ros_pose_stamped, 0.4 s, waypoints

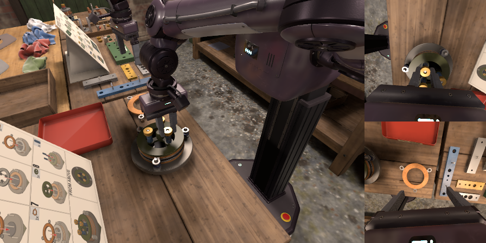R 427 -335 202, 0 1 -100, 19 -98 -1, 110. L 436 11 125, 0 0 -100, 100 2 0, 24. Base. Camera 574 424 537, -30 -68 -66, -90 44 -5
right_pose: {position: {x: 0.4267, y: -0.3351, z: 0.2016}, orientation: {x: -0.996, y: -0.095, z: 0.000, w: 0.003}}
right_gripper: {position: 0.1100}
left_pose: {position: {x: 0.4358, y: 0.0107, z: 0.1246}, orientation: {x: 0.702, y: 0.712, z: -0.001, w: 0.001}}
left_gripper: {position: 0.0240}
base: {forward: 0.0000, left: 0.0000, turn_left: 0.000}

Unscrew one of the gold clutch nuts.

right_pose: {position: {x: 0.4270, y: -0.3352, z: 0.2015}, orientation: {x: -0.996, y: -0.091, z: 0.003, w: 0.005}}
left_pose: {position: {x: 0.4358, y: 0.0107, z: 0.1244}, orientation: {x: 0.331, y: 0.944, z: 0.000, w: 0.000}}
left_gripper: {position: 0.0000}
